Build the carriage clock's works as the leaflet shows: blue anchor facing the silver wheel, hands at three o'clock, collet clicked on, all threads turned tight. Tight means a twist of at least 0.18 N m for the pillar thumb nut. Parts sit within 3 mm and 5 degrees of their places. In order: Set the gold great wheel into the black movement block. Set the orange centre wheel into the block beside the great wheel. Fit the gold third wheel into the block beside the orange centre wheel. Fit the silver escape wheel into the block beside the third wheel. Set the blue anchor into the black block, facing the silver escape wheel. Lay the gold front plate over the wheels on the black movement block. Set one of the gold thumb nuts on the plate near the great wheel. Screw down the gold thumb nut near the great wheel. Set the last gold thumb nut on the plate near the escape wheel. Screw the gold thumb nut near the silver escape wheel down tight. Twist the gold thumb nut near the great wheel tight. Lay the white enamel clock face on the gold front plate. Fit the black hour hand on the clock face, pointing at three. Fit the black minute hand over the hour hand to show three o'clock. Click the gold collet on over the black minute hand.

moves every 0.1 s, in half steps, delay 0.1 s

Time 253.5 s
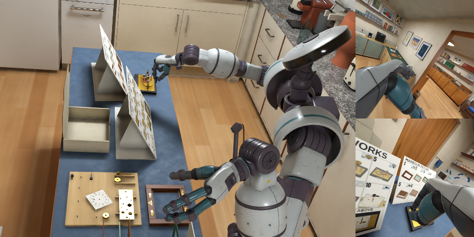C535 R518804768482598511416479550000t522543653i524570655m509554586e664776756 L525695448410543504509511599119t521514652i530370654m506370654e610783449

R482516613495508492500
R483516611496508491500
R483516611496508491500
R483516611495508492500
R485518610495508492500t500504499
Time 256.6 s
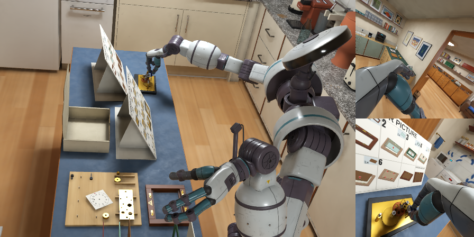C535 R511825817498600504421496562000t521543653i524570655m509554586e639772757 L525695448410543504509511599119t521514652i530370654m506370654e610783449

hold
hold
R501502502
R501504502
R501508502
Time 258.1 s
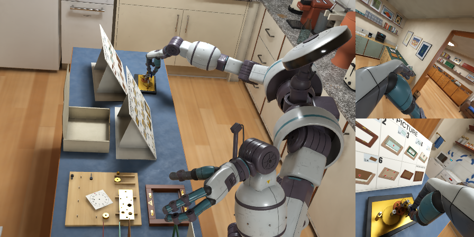C535 R511827817498600504421496562000t521543653i524570655m509554586e639773757 L525695448410543504509511599119t521514652i530370654m506370654e610783449

R500504500
R500508500
R500512500
R498512501
R498512501
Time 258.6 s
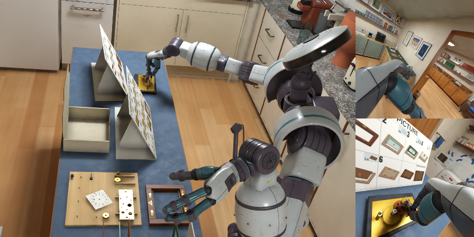C535 R511828817498600504421496562000t521543653i524570655m509554586e639773756 L525695448410543504509511599119t521514652i530370654m506370654e610783449

R498510501
R500498500
hold
R499496503
hold
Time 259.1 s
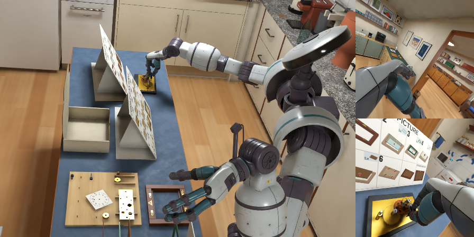C535 R511829817498600504421496562000t521542653i524569655m509554586e639774756 L525695448410543504509511599119t521514652i530370654m506370654e610783449

hold
hold
hold
R499502498
R501504497
R502506499
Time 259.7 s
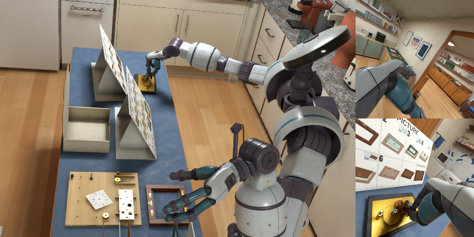C535 R511829817498600504421496562000t521542653i524569655m509554586e639774756 L525695448410543504509511599119t521514652i530370654m506370654e610783449

R500508500
R500506500
R500504500
R500502500
hold
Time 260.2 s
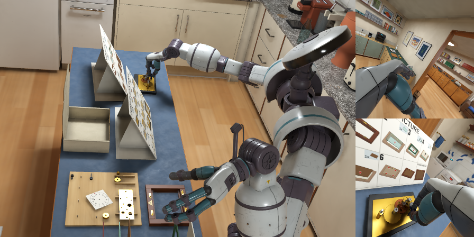C535 R511830817498600504421496562000t521543653i524570655m509554586e639774756 L525695448410543504509511599119t521514652i530370654m506370654e610783449

hold
Rt500502500i500499500
Rt501500500i500499500
Rt500499500i500501500
hold
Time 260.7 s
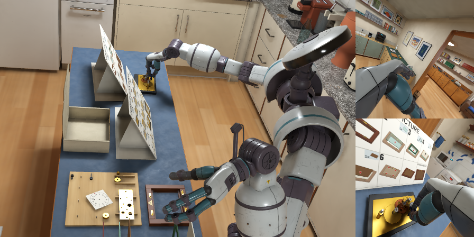C535 R511830817498600504421496562000t521542654i524570655m509554586e639774756 L525695448410543504509511599119t521514652i530370654m506370654e610783449

Rt500499500i500501500
Rt500499500i500502500
Rt500497500i500504500
Rt500498500i499504500
Rt500500499i499504500
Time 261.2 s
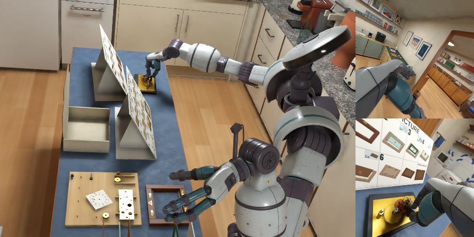C535 R511830817498600504421496562003t521539654i525572655m509554586e639774756 L525695448410543504509511599119t521514652i530370654m506370654e610783449

Rt500501500i499504500
R498490501t500501500
R498468501
R505446508
R517432520t500501500m500500503
R523434525m500499504
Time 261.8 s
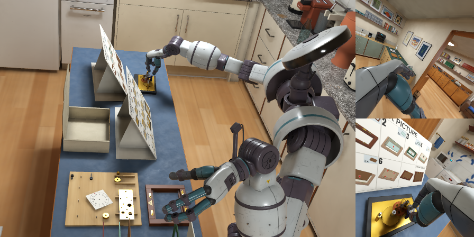C535 R511824818498600505421496562005t521540653i524576655m509554586e640772757 L525695448410543504509511599119t521514652i530370654m506370654e610783449

R522444526i500499500m500499504
R515466519m500500503
R506486510m500501503
hold
hold
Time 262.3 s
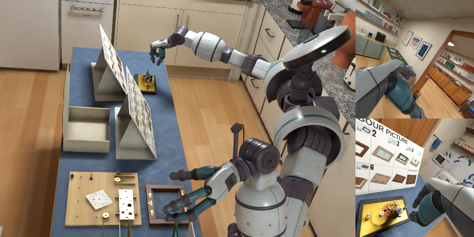C535 R515813823498600504421496562003t521541654i524575655m509554591e643766760 L525695448410543504509511599119t521514652i530370654m506370654e610783449

hold
R510516494497500499500t500497500i499504500
R518534484496500498500t500494500i499506500
R524552478495500496500t500495500
R522556479493500497500
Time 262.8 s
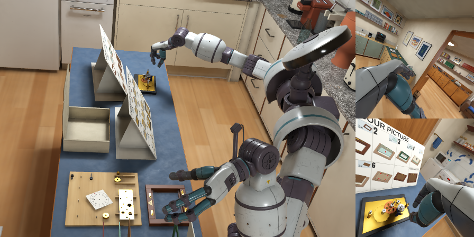C535 R517816821499600503421497562008t521538654i523578655m509554592e644766760 L525695448410543504510511599119t521514652i530370654m506370654e610783449

R516552485
R507542493
R502534496
R500528500
R500516500
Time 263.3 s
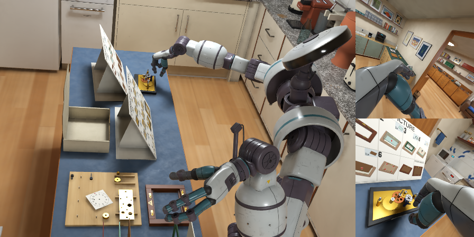C535 R521828818500600500421500562012t521536653i523581655m509554592e647771758 L525695448410543504509511599119t521514652i530370654m506370654e610783449

hold
R500500500
hold
R500502500
R500504500
R500510500
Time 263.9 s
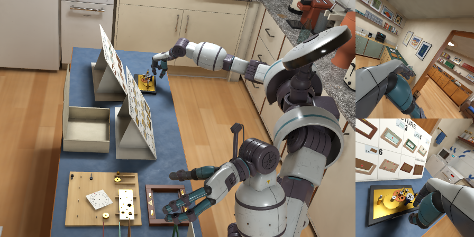C535 R521830818500600500421500562012t521536653i523581655m509554592e647772758 L525695448410543504509511599119t521514652i530370654m506370654e610783449

R500512500
R500512500
R497508499
R497506499
R496502500
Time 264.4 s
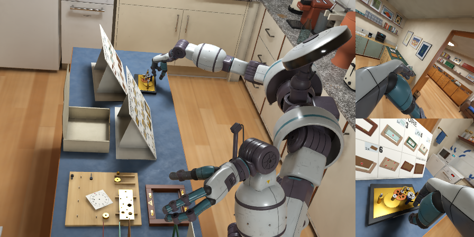C535 R521833818500600500421500562012t521536653i523581655m509554592e647773757 L525695448410543504509511599119t521514652i530370654m506370654e610783449

hold
R497500499
R497502499
R496502500
R496500500
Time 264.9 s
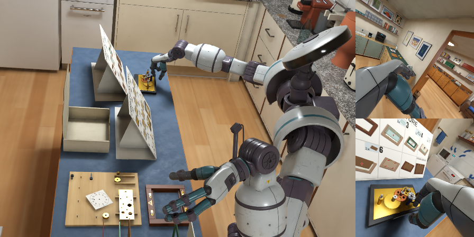C535 R520833818500600500421500562012t521536653i523581655m509554592e646774757 L525695448410543504509511599119t521514652i530370654m506370654e610783449

hold
hold
hold
R503496501
R504490500
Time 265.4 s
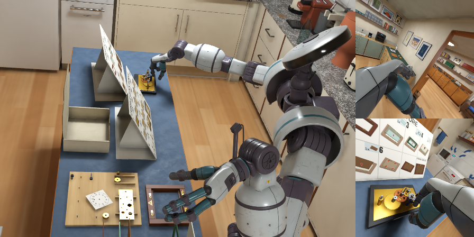C535 R519833818500600500421500562012t521536653i523581655m509554592e645774757 L525695448410543504509511599119t521514652i530370654m506370654e610783449

R504476500
R504462502
R509452511
R516450521
R523454528
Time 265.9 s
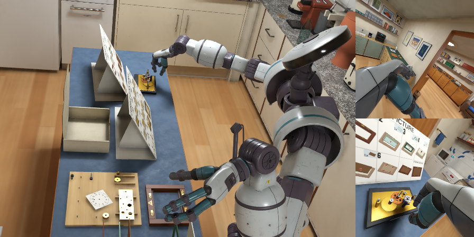C535 R521825819500600500421500562012t521536653i523581655m509554592e647770759 L525695448410543504509511599119t521514652i530370654m506370654e610783449

R522462526
R514478517
R504492507
hold
hold
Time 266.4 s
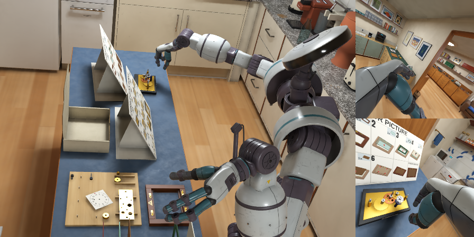C535 R525818824500600500421500562012t521536653i523581655m509554592e650765761 L525695448410543504509511599119t521514652i530370654m506370654e610783449

R489514483
R479530468
R479544468
R485544481e493518493
R494540490
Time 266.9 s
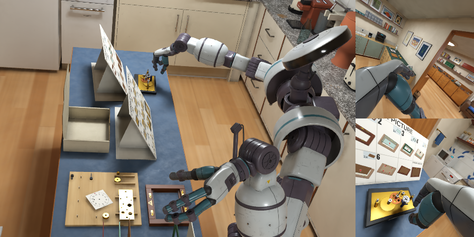C535 R521825819500600500421500562012t521536653i523581655m509554592e648769760 L525695448410543504509511599119t521514652i530370654m506370654e610783449

R498534497
R500518500
hold
hold
R500500500
hold
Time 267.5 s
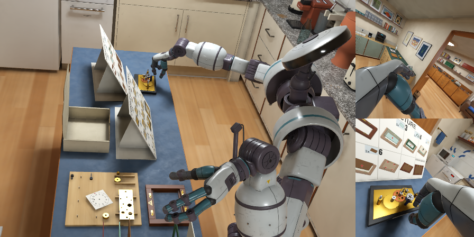C535 R521830818500600500421500562012t521536653i523581655m509554592e647771758 L525695448410543504509511599119t521514652i530370654m506370654e610783449

R500504500
R500508500
R500512500
R500512500
R500510500
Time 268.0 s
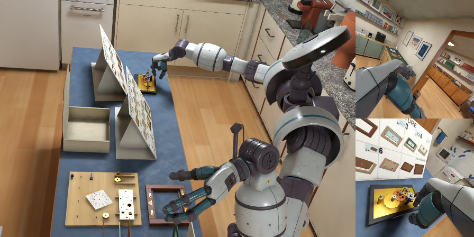C535 R521832818500600500421500562012t521536653i523581655m509554592e647772758 L525695448410543504509511599119t521514652i530370654m506370654e610783449

R497506499
hold
R496502500
R497502499
R496502498
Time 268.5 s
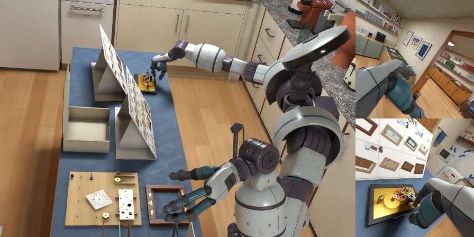C535 R520833818500600500421500562012t521536653i523581655m509554592e646773758 L525695448410543504509511599119t521514652i530370654m506370654e610783449

R497500499
R496500500
hold
R497500499
hold
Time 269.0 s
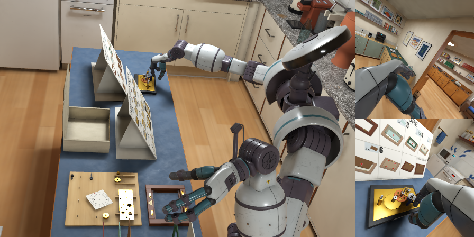C535 R519833818500600500421500562012t521536653i523581655m509554592e645773757 L525695448410543504509511599119t521514652i530370654m506370654e610783449

hold
hold
R502496499
R503488501
R503474501
R503460501
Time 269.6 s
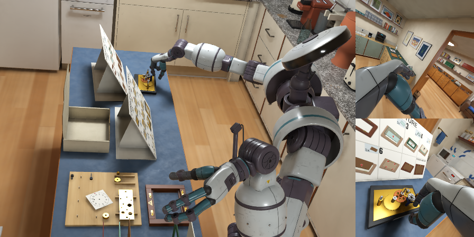C535 R519831818500600500421500562012t521536653i523581655m509554592e646772758 L525695448410543504509511599119t521514652i530370654m506370654e610783449

R509452511
R517450522
R523456528
R522464526
R514478517
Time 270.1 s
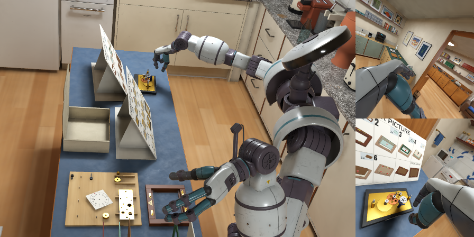C535 R523820822500600500421500562012t521536653i523581655m509554592e648767761 L525695448410543504510511599119t521514652i530370654m506370654e610783449

R506494506
hold
R498498501
hold
Rt500494501i500508502m499500506
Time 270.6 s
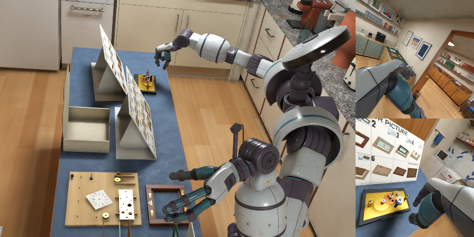C535 R524818824500600500421500562012t521536653i523581655m509554592e649765761 L525695448410543504509511599119t521514652i530370654m506370654e610783449

Rt500480502i502523503m499502523
Rt500464501i506533502m497527550
Rt501461498i506538497m500566553
Ri507526496m501564535
Rt500483496i506515496m503546511
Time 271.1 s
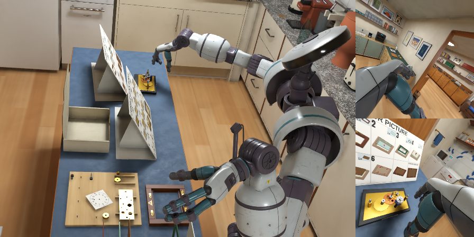C535 R524818824500600500421500562091t521497654i529621656m506597651e649765761 L525695448410543504509511599119t521514652i530370654m506370654e610783449

Rt500492498m502521500
hold
hold
hold
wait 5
R500472500t500506501i500497501m500498500
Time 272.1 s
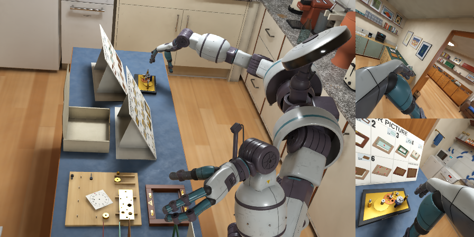C535 R524818824500600500421500562119t522486652i534630653m509630654e649765761 L525695448410543504509511599119t521514652i530370654m506370654e610783449

R501442497500498500500t500510501i500491501m500495500
R499416479502498503500t500512501i500488501m500492500
R496414457503498505500t500511501i500488501m500490501
R495422432507496507500t500511500i500490500m500489500
R492432413509496511500t500511500i500490500m500489500
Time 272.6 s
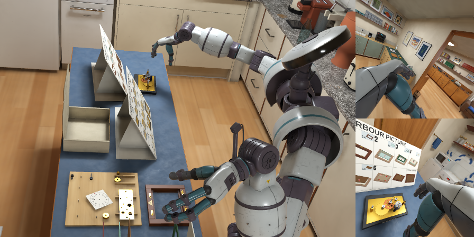C535 R524804820498600502421497561101t522499653i534617655m509622654e653759764 L525695448410543504509511599119t521514652i530370654m506370654e610783449

R492444403509496511500t500506500i500489500m500489500
R490442402509494511500t500506500i500495500m500489500
R490442402509494511500t500505500i500496500m500495500
R490442402509494513500t499500500i501500500m501500500e516516492
R492444403509494513500t500503500i500497500m500499500
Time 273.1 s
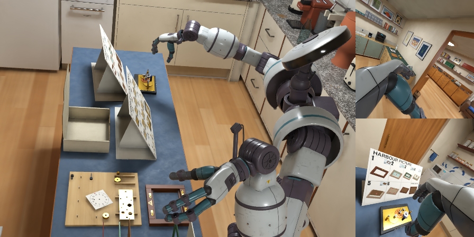C535 R521787796487599511419484557074t522511653i533605655m509605654e661762762 L525695448410543504509511599119t521514652i530370654m506370654e610783449

R492442403509494511500t500501500i500499500
R492444403509496511500t500502500m500499500
R491442404510496512500t500504500i500498500m500498500
R490444402509494511500t500501500i500499500
R490444402509494511500i499500500e484482508
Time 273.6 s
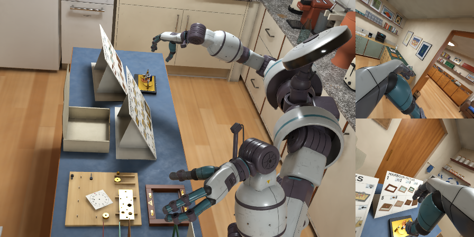C535 R519771772475595519420469551071t521513653i534603655m509605654e662765761 L525695448410543504509511599119t521514652i530370654m506370654e610783449

R490446402508494512500i500501500e483478511
R490454399506492510500t500499500e479476511
R491466397503490508500e473472510
R489478393500490504500e470470512
R487492392499488503500e460472509
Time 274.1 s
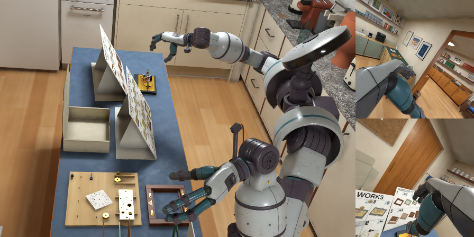C535 R516759746465591524421458544070t522513653i534603655m509604654e657760763 L525695448410543504509511599119t521514652i530370654m506370654e610783449

R486500390497486502500
R486502390496486500500
R486502390494486499500
R485504391494486499500
R485504391496484500500
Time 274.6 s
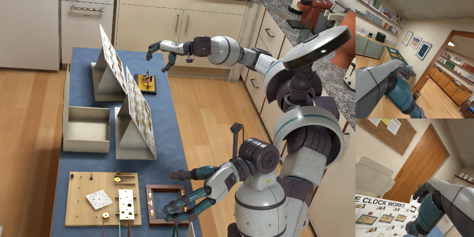C535 R513758717462590518417457536070t522513653i534603655m509604654e644758763 L525695448410543504509511599119t521514652i530370654m506370654e610783449

R486504390496484500500
R488504389496486500500
R486504390496486500500
R486504390496486500500
R486504390496486500500e417540449
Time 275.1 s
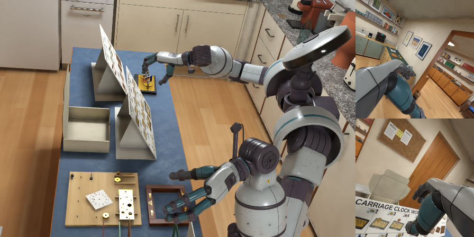C535 R510759688459591510413458526070t522513653i534603655m509604654e623774753 L525695448410543504509511599119t521514652i530370654m506370654e610783449

R486504390497486499500
R487504392497486499500
R486506390496486500500
R486516393496486498500
R485528395498488494500e436530434
